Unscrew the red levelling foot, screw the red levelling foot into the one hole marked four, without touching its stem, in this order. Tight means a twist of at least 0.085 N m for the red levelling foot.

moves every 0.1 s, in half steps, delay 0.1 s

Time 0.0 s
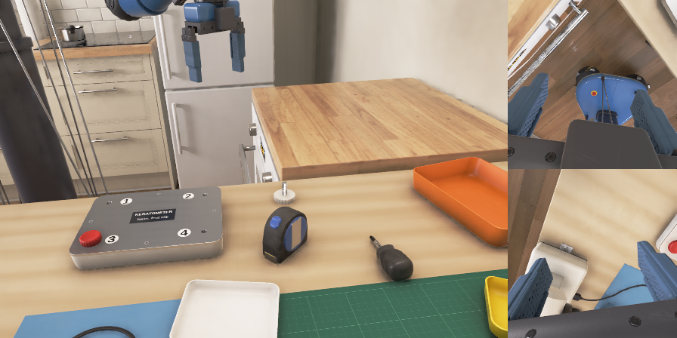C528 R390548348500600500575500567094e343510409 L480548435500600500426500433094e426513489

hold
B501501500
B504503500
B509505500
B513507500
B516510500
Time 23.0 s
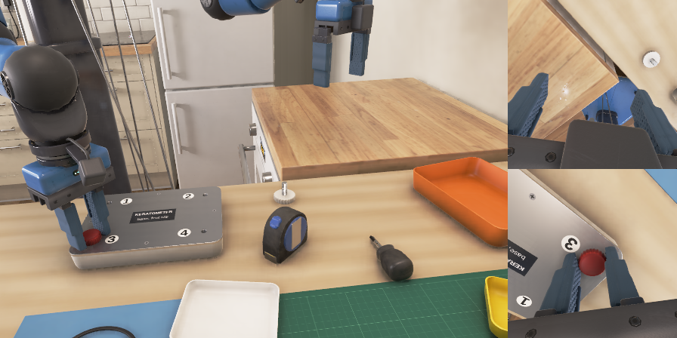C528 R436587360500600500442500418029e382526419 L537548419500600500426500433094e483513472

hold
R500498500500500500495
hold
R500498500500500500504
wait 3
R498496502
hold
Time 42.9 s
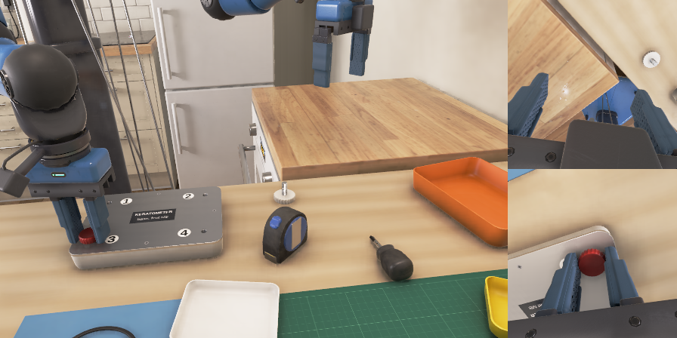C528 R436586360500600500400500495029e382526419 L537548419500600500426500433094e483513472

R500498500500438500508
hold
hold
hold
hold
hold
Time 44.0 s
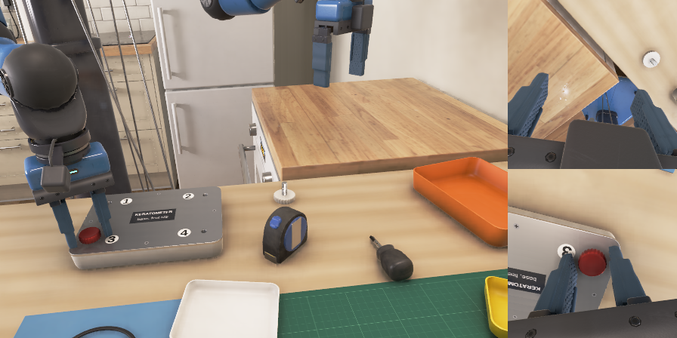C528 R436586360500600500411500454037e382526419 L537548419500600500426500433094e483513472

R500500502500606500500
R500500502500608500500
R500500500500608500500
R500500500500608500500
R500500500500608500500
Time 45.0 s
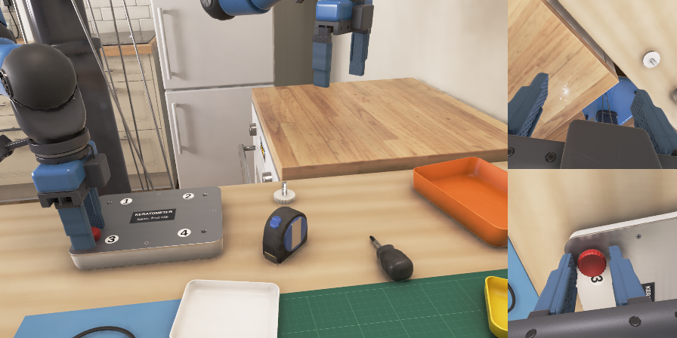C528 R436586360500600500503500600037e382526419 L537548419500600500426500433094e483513472

R500500502500608500500
R500500500500608500500
R500498500502606500500
R500498500502606500500
R500500500500608500500
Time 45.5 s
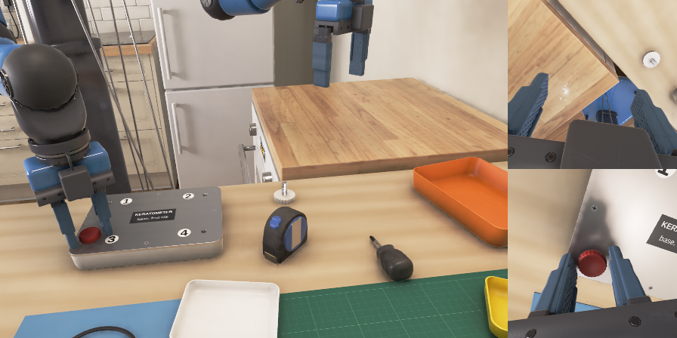C528 R436586360500600500588500548037e382526419 L537548419500600500426500433094e483513472

R500500500500608500500
R500500500500608500500
R500498500500608500500
R500498500500608500500
R498500502500608500500
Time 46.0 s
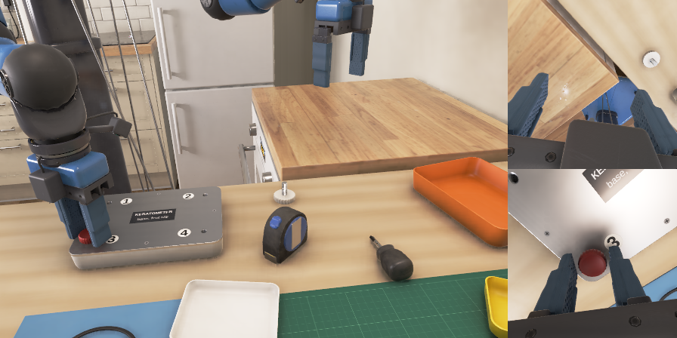C528 R436586360500600500585500448037e382526419 L537548419500600500426500433094e483513472

R498500500500608500500
R500500500500608500500
R500500500500608500500
R500498500500608500495
R500498500500608500500
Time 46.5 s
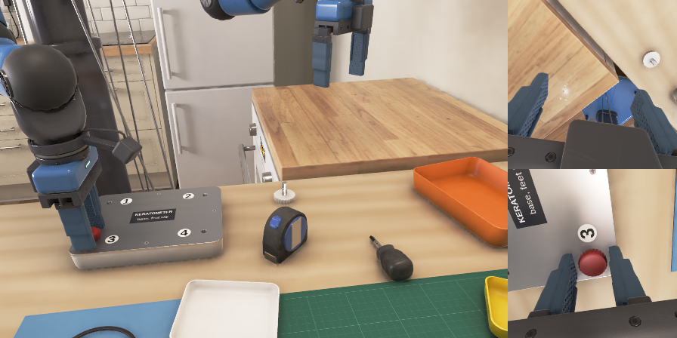C528 R436586360500600500498500400037e382526419 L537548419500600500426500433094e483513472

R500500500500600500495
R500500500500560500500
R500500500500520500495
hold
R500500500498500500495
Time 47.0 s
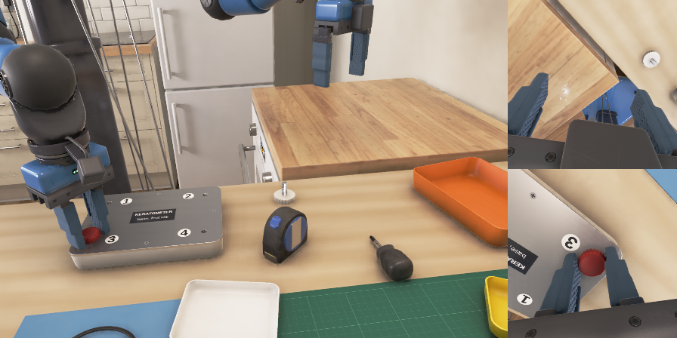C528 R436586360500600501442501418029e382526419 L537548419500600500426500433094e483513472

hold
R500500500500498500495
hold
R500500500500500500504
hold
R500500500500492500500
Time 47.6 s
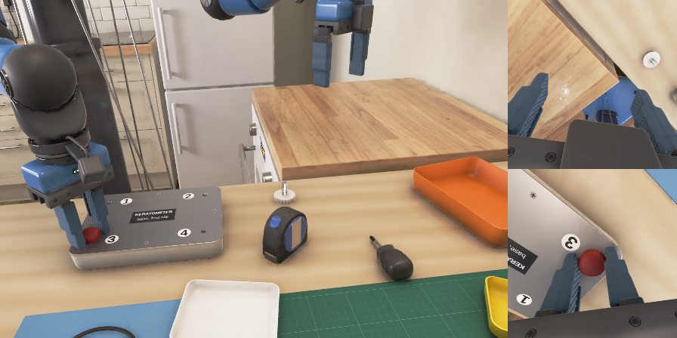C528 R436586360500600500443500418029e382526419 L537548419500600500426500433094e483513472

R500498502500454500500
R500498502500414500500
R500498502500396500500
R500498502500392500500
R500498502500392500500
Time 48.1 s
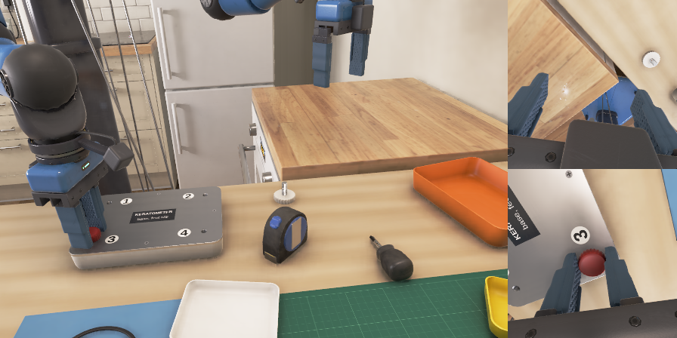C528 R436586360500600500495500400029e382526419 L537548418500600500426500433094e483513472

R500498502500392500500
R500498502500392500500
R500498502500392500500
R500498502500392500500
R498498502500392500500
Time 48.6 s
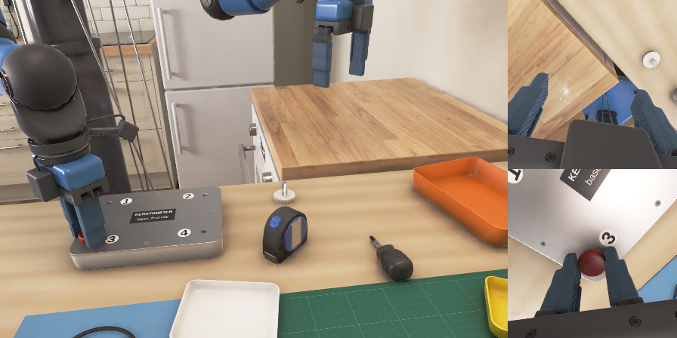C528 R436586360500600500584500446029e382526419 L537548418500600500426500433094e483513472

R498498502500392500500
R498498502500392500500
R498498502500392500500
R498498502500392500500
R498498502500392500500
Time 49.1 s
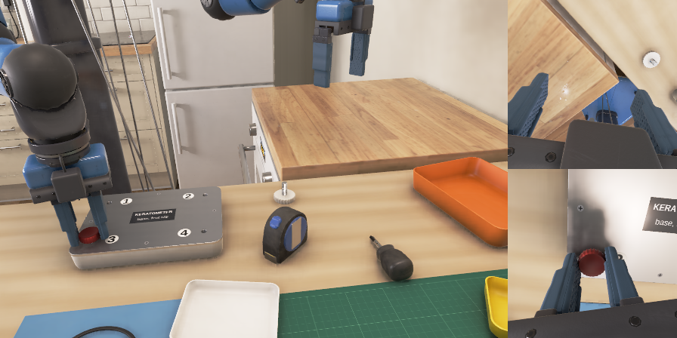C528 R436586360500600500589500545029e382526419 L537548418500600500426500433094e483513472

R498498502500392500500
R498498502500392500500
R498498502500394500500
R498498502500392500500
R498498502500392500500
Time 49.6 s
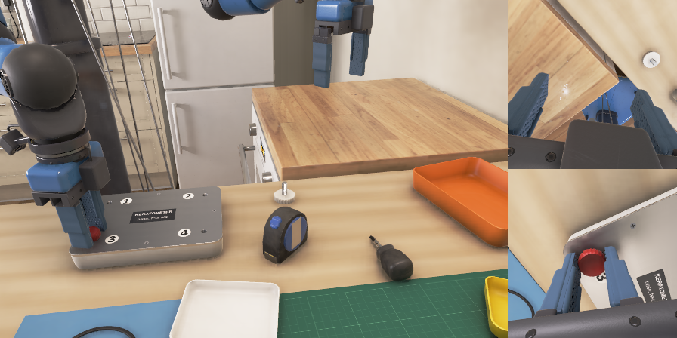C528 R436586360500600500506500600029e382526419 L537548418500600500426500433094e483513472

R498498502500392500500
R498498500500392500500
R498498500500392500500
R498498500500392500500
R498498500500392500500
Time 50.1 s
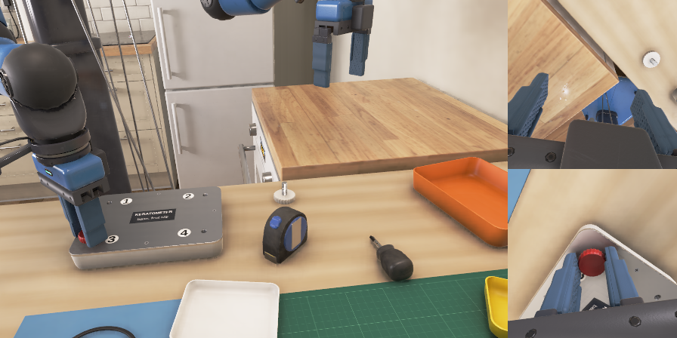C528 R436586360500600500416500555029e382526419 L537548419500600500426500433094e483513472

R498498500500392500500
R498498500500392500500
R500498500500400500510
R500498500500438500508
hold
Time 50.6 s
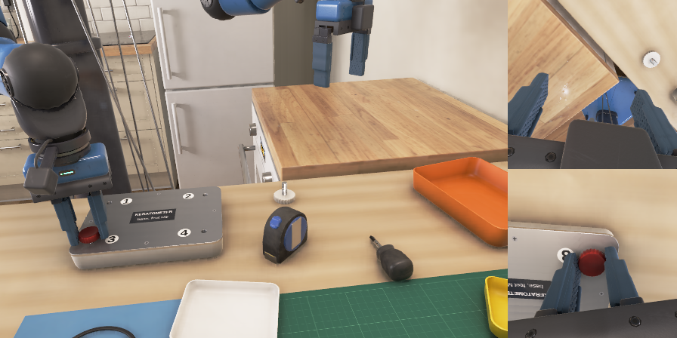C528 R436586360500600500410500457029e382526419 L537548419500600500426500433094e483513472

hold
hold
hold
hold
hold
R498500502500546500500
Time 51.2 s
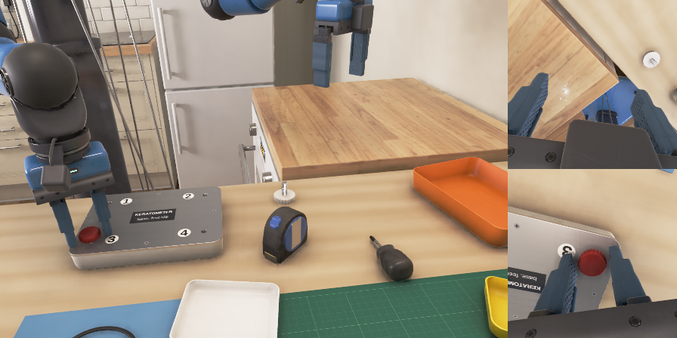C528 R436586360500600500414500450037e382526419 L537548419500600500426500433094e483513472

R498500502500592500500
R500500500500606500500
R500500500500608500500
R500498500500608500500
R500498500500608500500
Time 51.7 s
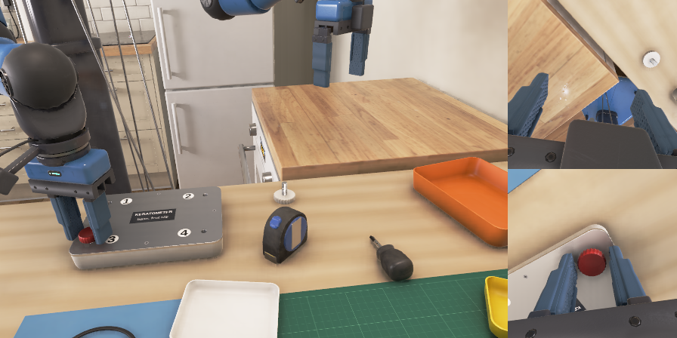C528 R436586360500600501406500534037e382526419 L537548419500600500426500433094e483513472

R500500500500608500500
R500500500500608500500
R498500500500608500500
R498500500500606500500
R500500500500608500500
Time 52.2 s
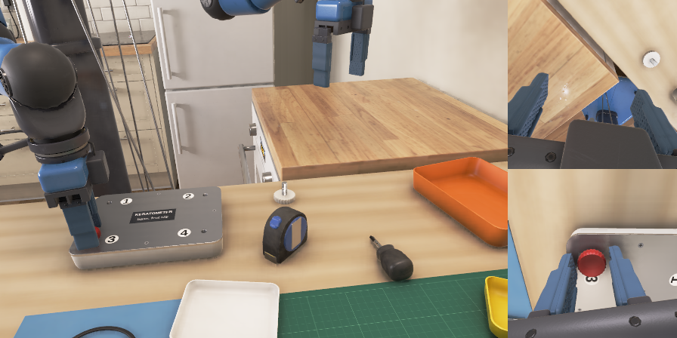C528 R436586360500600500482500598037e382526419 L537548419500600500426500433094e483513472

R500498500500608502500
R500498500500608502500
R500500500500608500500
R500500502500608500500
R500500502500608500500
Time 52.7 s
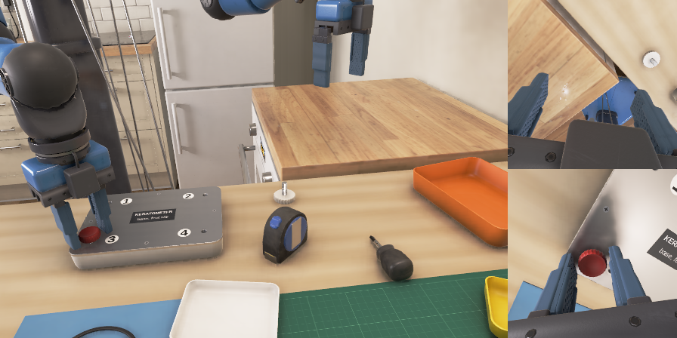C528 R436586360500600500576500565037e382526419 L537548419500600500426500433094e483513472

R500498500500608500500
R500498500500608500500
R500500500500608500500
R500500500500606500500
R500500500500606500500
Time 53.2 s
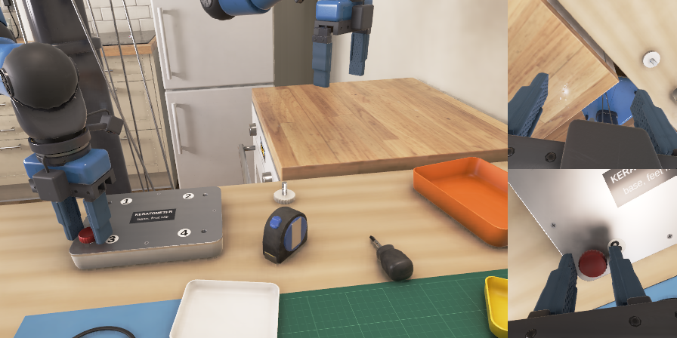C528 R436586360500600501594500467037e382526419 L537548419500600500426500433094e483513472

R500498500498608500500
R498498500498608500500
R498500500500608500500
R500500500500608500500
R500500500500608500495
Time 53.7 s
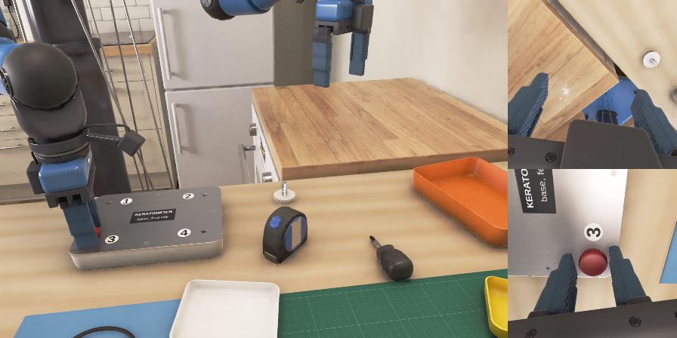C528 R436586360500600500519500402037e382526419 L537548419500600500426500433094e483513472

R500500500500608500500
R500500500500600500495
R500498500498562500495
hold
R500498502500502500495
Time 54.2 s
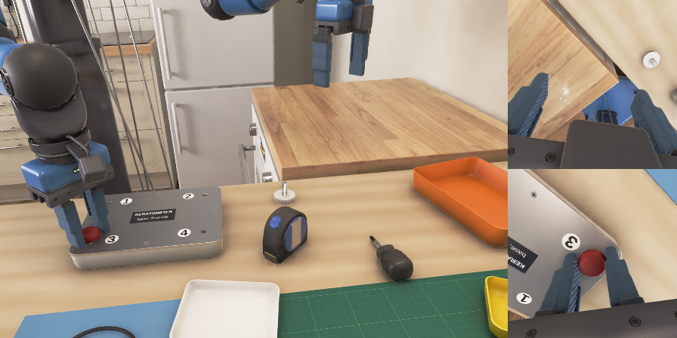C528 R436586360500600500443500418029e382526419 L537548419500600500426500433094e483513472

hold
R500498500500500500495
hold
R500498500500500498504
hold
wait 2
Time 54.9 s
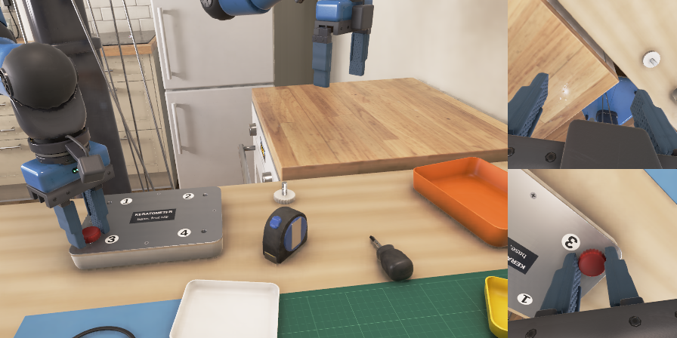C528 R436586360500600500442500418029e382526419 L537548419500600500426500433094e483513472

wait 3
R500498500500454500500
R500496500500406500500
R500496500500394500500
R500496500500392500500
R500496500500392500500
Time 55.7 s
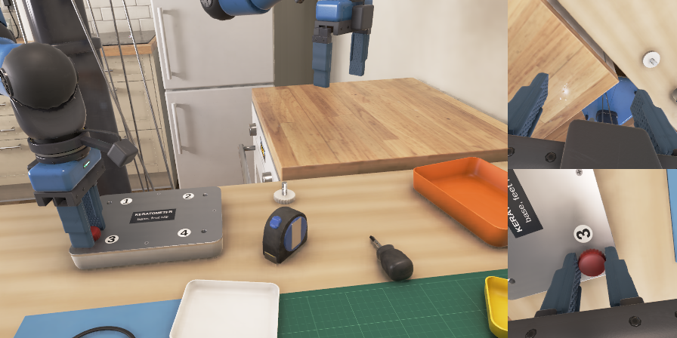C528 R436586360500600500505500400029e382526419 L537548418500600500426500433094e483513472

R500496502500392500500
R500496502500392500500
R500496502500392500500
R500496502500392500500
R500496502500392500500
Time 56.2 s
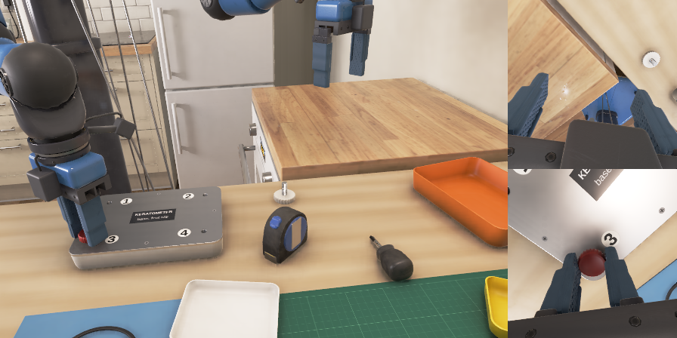C528 R436586360500600500589500455029e382526419 L537548418500600500426500433094e483513472

R500496502500392500500
R500496502500392500500
R500496502500392500500
R498496502500392500500
R498496502500392500500
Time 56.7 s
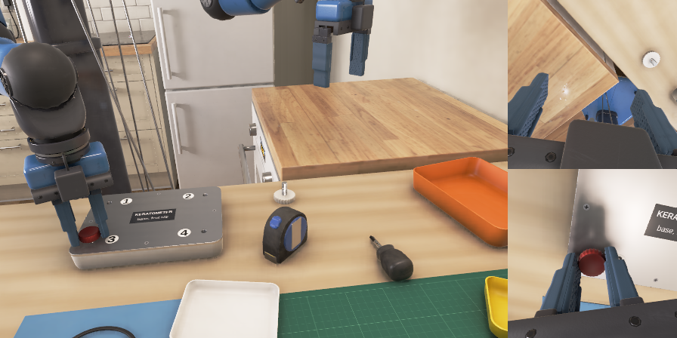C528 R436586360500600500584500555029e382526419 L537548418500600500426500433094e483513472

R498496502500392500500
R498496502500392500500
R498496500500394500500
R498496500500392500500
R498496500498392500500
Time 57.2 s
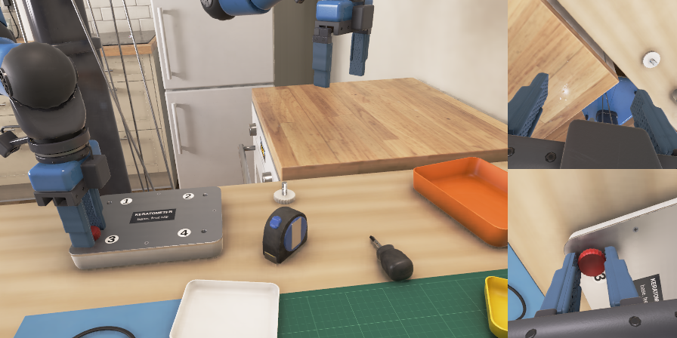C528 R436586360500600501495499600029e382526419 L537548419500600500426500433094e483513472

R500496500500392500500
R500496500500392500500
R500496500500392500500
R498496500500392500500
R500496500500392498500
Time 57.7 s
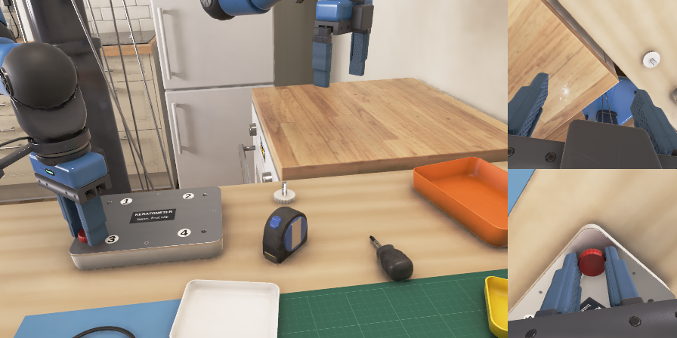C528 R436586360500600501411500546029e382526419 L537548419500600500426500433094e483513472

R500496500500392500500
R500496500500392500500
R500496500500400498510
R500496500500440498508
R500496500500480500500
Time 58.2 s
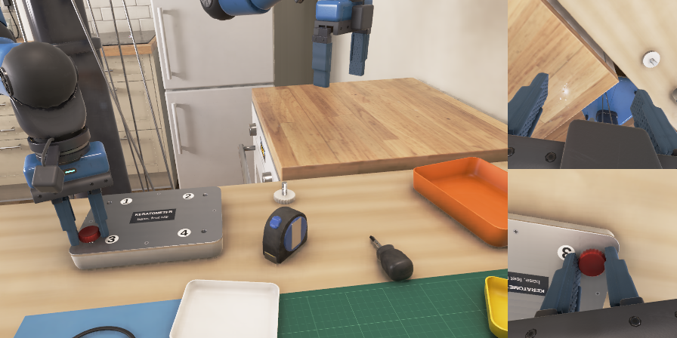C528 R436586360500600500412500453029e382526419 L537548418500600500426500433094e483513472

hold
hold
hold
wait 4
R498502502
hold
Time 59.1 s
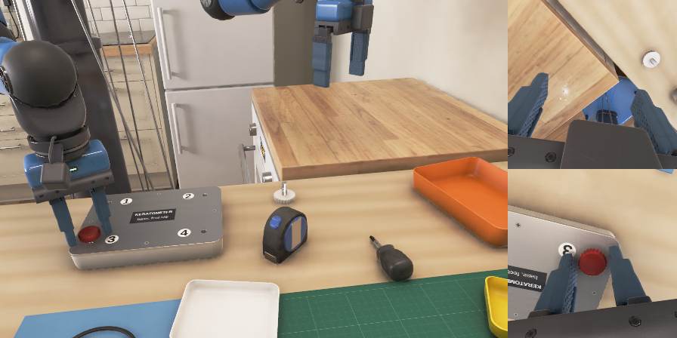C528 R436585360500600500414500449037e382526419 L537548419500600500426500433094e483513472

hold
hold
R500498500500546500500
R500498500500592500500
R500500500500608500500
R500500500500608500500
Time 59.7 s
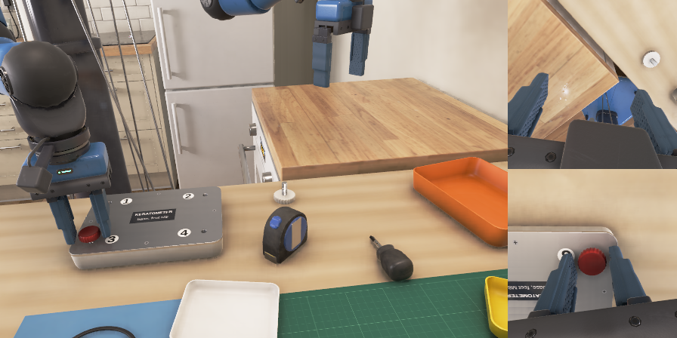C528 R436585360500600500402500482037e382526419 L537548419500600500426500433094e483513472

R500500500500608500500
R500498500500608500500
R498498500500608500500
R498500500500608500500
R500500500500606500500
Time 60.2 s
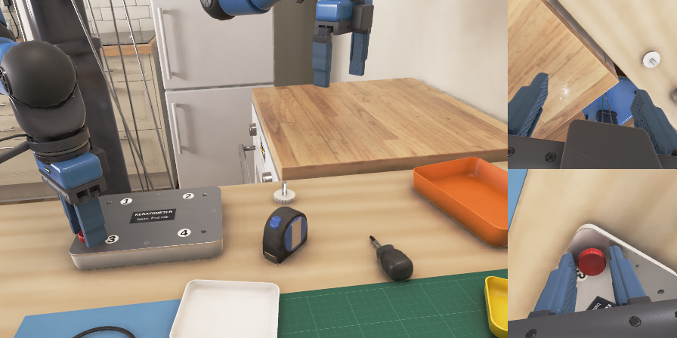C528 R436585360500600500436500577037e382526419 L537548419500600500426500433094e483513472

R500500500500608502500
R500500500500608502500
R500500500500608500500
R500498500500608500500
R500498500500608500500
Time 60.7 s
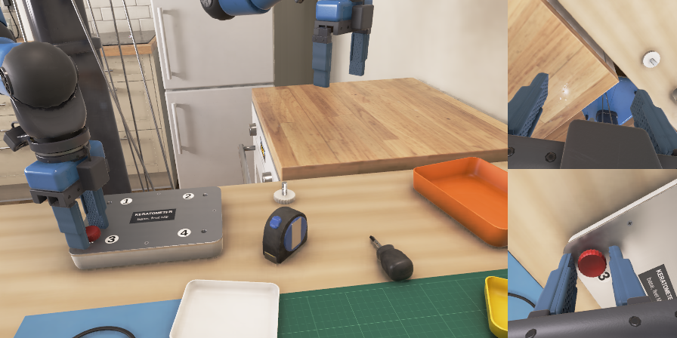C528 R436586360500600500534500594037e382526419 L537548419500600500426500433094e483513472

R500500500500606500500
R500500502500608500500
R500498500500608500500
R500498500500608500500
R500500500500608500500
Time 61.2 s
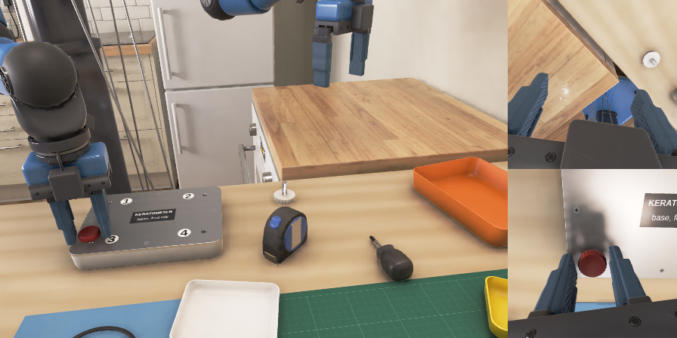C528 R436586360500600500598500518037e382526419 L537548419500600500426500433094e483513472

R498500500500608500500
R498500500500608500500
R500500502500606500500
R500500502498606500500
R500498500498608500500
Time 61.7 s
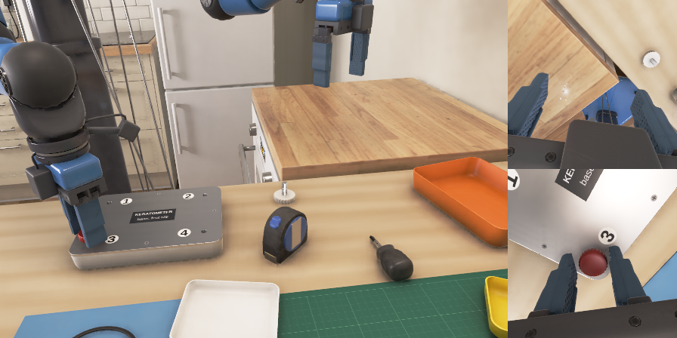C528 R436586360500600501565501424037e382526419 L537548419500600500426500433094e483513472

R500498500500608500500
R500500500500608500495
R500500500500608500500
R500498500500600500495
R500498500500562500500
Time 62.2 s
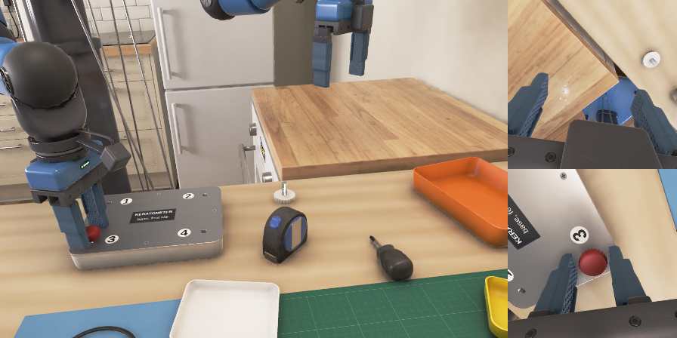C528 R436586360500600500467500406037e382526419 L537548419500600500426500433094e483513472

R500500500500520500495
hold
R500500502500500500495
hold
R500500500500498500495
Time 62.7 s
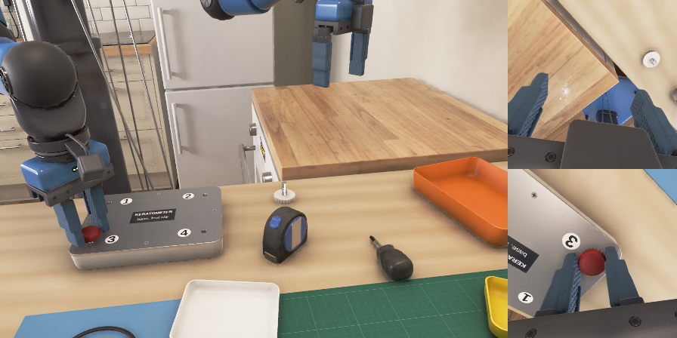C528 R436585360500600500442500418029e382526419 L537548419500600500426500433094e483513472

hold
R500500500500500500504
hold
R500500502500492500500
R500500502500454500500
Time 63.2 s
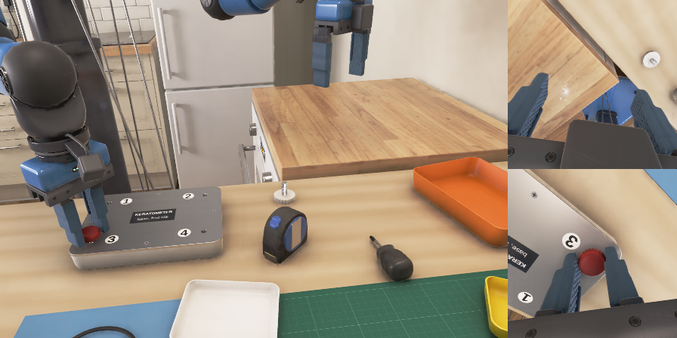C528 R436585360500600500443500417029e382526419 L537548419500600500426500433094e483513472

R500500502500414500500
R500500502500396500500
R500500502500392500500
R500500502500392500500
R500500502500392500500
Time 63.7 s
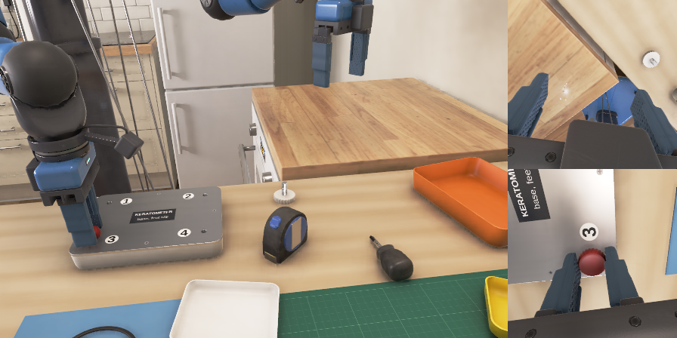C528 R436585360500600500526500403029e382526419 L537548418500600500426500433094e483513472

R500500502500392500500
R500500502500392500500
R498500502502392500500
R498500502502392500500
R498500502500392500500
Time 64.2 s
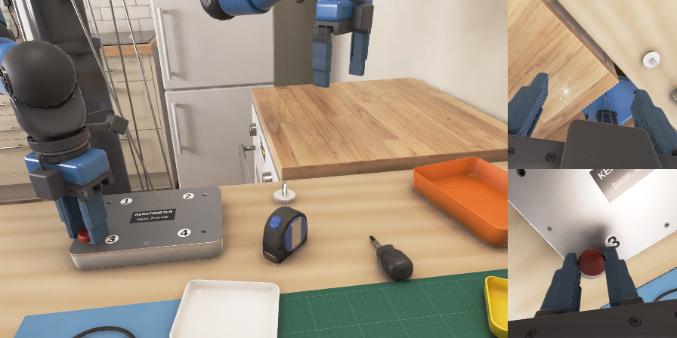C528 R436585360500600500597500474029e382526419 L537548419500600500426500433094e483513472

R498500502500392500500
R498500502500392500500
R498500502500392500500
R498500502500392500500
R498500502500394502500
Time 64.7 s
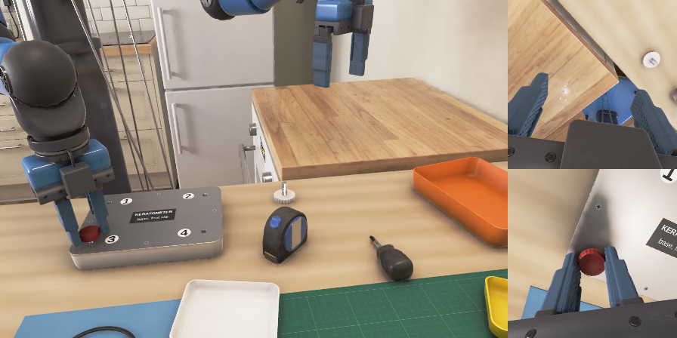C528 R436585360500600500571500571029e382526419 L537548419500600500426500433094e483513472

R498500502500394502500
R498500502500392500500
R498500502500392500500
R498500502500392502500
R498500502500392502500
